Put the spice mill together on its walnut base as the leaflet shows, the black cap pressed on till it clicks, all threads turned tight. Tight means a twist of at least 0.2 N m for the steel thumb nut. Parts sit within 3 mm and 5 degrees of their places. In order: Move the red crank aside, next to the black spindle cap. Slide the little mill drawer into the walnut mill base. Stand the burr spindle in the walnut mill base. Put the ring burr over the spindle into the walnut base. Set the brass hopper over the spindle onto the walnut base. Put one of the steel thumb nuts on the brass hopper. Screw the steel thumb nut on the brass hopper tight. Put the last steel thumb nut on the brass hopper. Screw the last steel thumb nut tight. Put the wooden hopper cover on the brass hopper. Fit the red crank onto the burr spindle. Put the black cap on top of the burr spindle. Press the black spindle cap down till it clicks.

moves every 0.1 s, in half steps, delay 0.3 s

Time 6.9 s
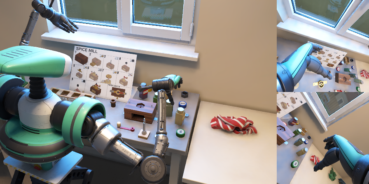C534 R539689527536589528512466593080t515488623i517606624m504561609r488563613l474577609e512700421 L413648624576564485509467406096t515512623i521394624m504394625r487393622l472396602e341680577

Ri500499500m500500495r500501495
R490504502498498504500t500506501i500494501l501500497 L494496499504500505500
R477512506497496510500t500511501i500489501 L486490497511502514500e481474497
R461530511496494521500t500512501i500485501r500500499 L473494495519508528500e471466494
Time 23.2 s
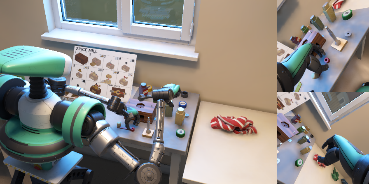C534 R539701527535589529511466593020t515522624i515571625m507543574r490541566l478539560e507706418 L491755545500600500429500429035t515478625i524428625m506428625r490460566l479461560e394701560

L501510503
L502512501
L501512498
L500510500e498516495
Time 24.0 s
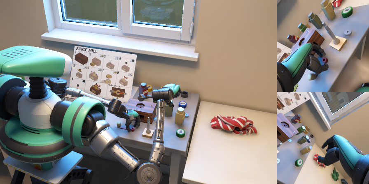C534 R539701527535589529511466593020t515522624i515571625m507543574r490541566l478539560e507706418 L492759545500600500430500429035t515478625i524428625m506428625r490460566l479461560e394704559

L498506499
L499510502
L500500500t500501500
hold
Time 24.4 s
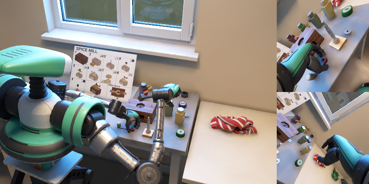C534 R539701527535589529511466593020t515522624i515571625m507543574r490541566l478539560e507706418 L492760545500600500430500429035t515478624i524428625m506428625r490460566l479461560e394706558

L500500500
R500498500
hold
hold
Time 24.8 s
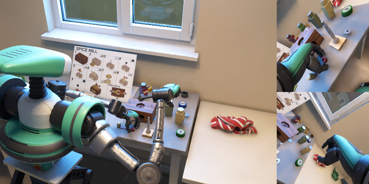C534 R539701527535589529511466593020t515522624i515571625m507543574r490541566l478539560e507706418 L492760545500600499430500429035t515478624i524428625m506428625r490460566l479461560e394706558

L500498500t500495500i500505500m500505500
L498496499
Lt500495500i500505500m500505500
Lt500496500i500505500m500505500
Lt500496500i500505500m500505500
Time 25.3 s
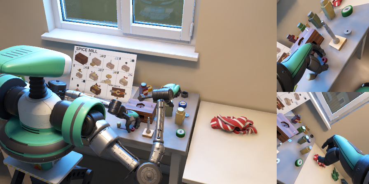C534 R539701527535589529511466593020t515522624i515571625m507543574r490541566l478539560e507706418 L492760545500600500430500429034t515478624i524429625m506429625r490460566l479461560e394706558

Lt500496500i500505500m500505500
Lt500496500i500505500m500505500
Lt500496500i500505500m500505500
Lt500499500i500501500m500501500
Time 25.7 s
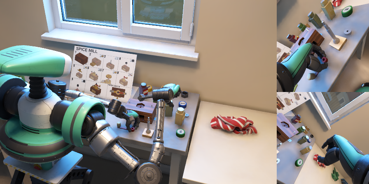C534 R539701527535589529511466593020t515522624i515571625m507543574r490541566l478539560e507706418 L492760545500600500430500429020t515471624i524436625m506437625r490460566l479461560e394706558

Lt500490497i499504498m500503498r500500499l500500499
Lt501482494i498508497m500506496r500500497l500500497
Lt502477492i498512496m500510495
Li498512496r500500497l501500497
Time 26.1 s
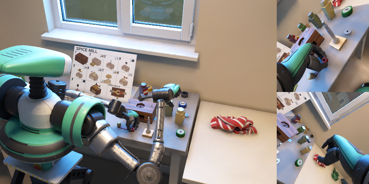C534 R539701527535589529511466593020t515522624i515571625m507543574r490541566l478539560e507706418 L492760545500600500430500429016t515471625i524439626m506440626r490460566l479461560e394706558

Li498513495r500500497l501500497
Lr500500497
L497492501t503479492r500500497l500500498
L494480504i497512496r500500497l500500498
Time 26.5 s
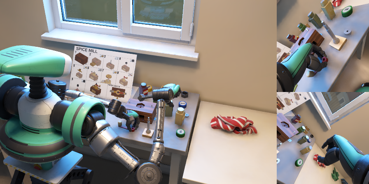C534 R539701527535589529511466593020t515522624i515571625m507543574r490541566l478539560e507706418 L492760545500600500430500429012t515467624i524439626m506441625r490460563l479461556e394706558

L483474511501496503500
L465478520503492504500t504479492r499499498l500499498
L450486528503488504500
L442492533502486505500
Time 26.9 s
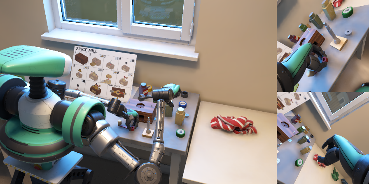C534 R539701527535589529511466593020t515522624i515571625m507543574r490541566l478539560e507706418 L491758546500600500430500429012t514467624i524439625m506441624r491460559l479461554e393706559

L447502529502488505500i497514495r500499499l500499499e467496521
L462510521502492505500
L478514511501494503500
L490512506r500499499l500499499
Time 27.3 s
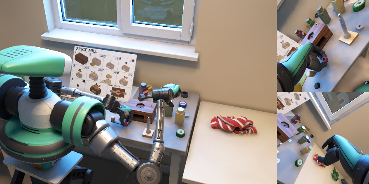C534 R539701527535589529511466593020t515522624i515571625m507543574r490541566l478539560e507706418 L481755551497600501436499423012t515467624i524438626m506441625r490460558l479460552e387705563

L497508501
hold
Lr500498499
hold
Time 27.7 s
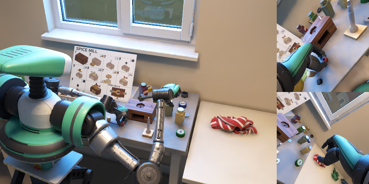C534 R539701527535589529511466593020t515522624i515571625m507543574r490541566l478539560e507706418 L477757554496600502439499421012t515467624i524438626m506441625r490459557l478459551e384705565

hold
L500500500
L500504500
L500508500
L500508500
L500506500
L500504500
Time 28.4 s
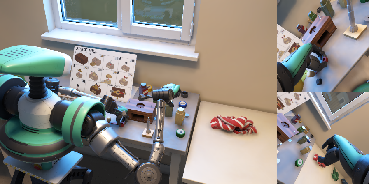C534 R539701527535589529511466593020t515522624i515571625m507543574r490541566l478539560e507706418 L477758554496600502439499421012t515467624i524438626m506441625r490457555l478458551e384706565

L500504500
L500504500
L500506500
L498508499
